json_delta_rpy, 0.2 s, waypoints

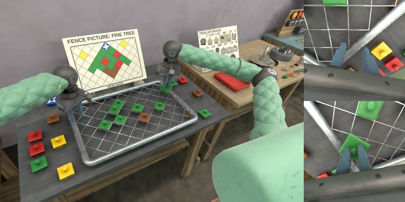R 667 -403 122, -1 0 -100, 46 89 0, 16. L 762 71 106, 0 -1 -100, -34 94 -1, 36. Base. Camera 142 245 710, 53 -55 -65, -67 -73 7

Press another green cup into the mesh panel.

{"right": {"position": {"x": 2.3, "y": 50.2, "z": -0.9}, "rotation": {"roll": 0.2, "pitch": -0.4, "yaw": 6.5}, "grip": 0.00}, "left": {"position": {"x": -4.3, "y": 46.2, "z": -0.7}, "rotation": {"roll": 0.4, "pitch": 0.1, "yaw": 6.6}}, "base": {"forward": 0.0, "left": 0.1, "turn_left": 0.0}}
